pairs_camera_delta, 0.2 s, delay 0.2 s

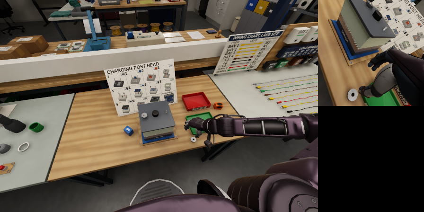R 168 133 592, 0 62 79, -67 -58 46, 47, tips 13 9 104, 20 69 105, 5 69 106, -8 34 56, -18 33 50. Base. Head -13 52. Camera 648, 0 -62 -78

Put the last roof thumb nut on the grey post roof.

position x=+27 y=+41 z=+41 rotation rx=-0.1 ry=-6.5 rz=-7.8 thumb thumb_x=+0 thumb_y=+0 thumb_z=+0 index index_x=+0 index_y=+0 index_z=+0 middle middle_x=+0 middle_y=+1 middle_z=+0 ring ring_x=+0 ring_y=+0 ring_z=-1 little little_x=+0 little_y=+0 little_z=+0 | base forward=+0 left=+0 turn_left=+0.0
